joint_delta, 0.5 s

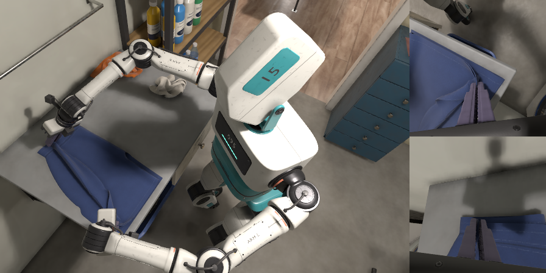R joints 100 45 -118 69 -103 50 -80, 692 -406 202, 52 -17 -84, -80 -45 -40, 8. L joints 80 11 -75 54 -85 87 19, 559 14 202, -13 -35 -93, 34 86 -37, 3. Torso joints 336. Base. Camera 505 339 1201, -33 -45 -83, -89 44 12

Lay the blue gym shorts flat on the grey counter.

R497470504461522526473516 L510494491495490507494521 B500500500
